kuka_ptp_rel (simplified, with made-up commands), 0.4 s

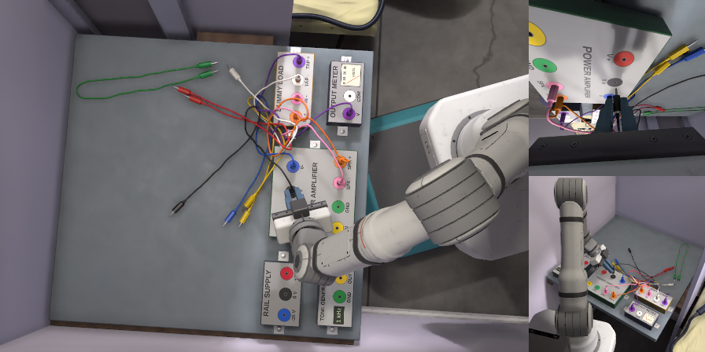R joints -16 34 123 128 -50 -28, 477 -21 89, -2 -63 -77, 100 -4 1, 11. Torso joints 507. Base. Camera 551 51 1427, -2 -9 -100, -96 27 -1

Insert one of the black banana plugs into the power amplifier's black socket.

PTP_REL {A1 -0.54, A2 2.27, A3 -0.78, A4 -0.58, A5 -0.76, A6 1.12}
GRIP(0.0)
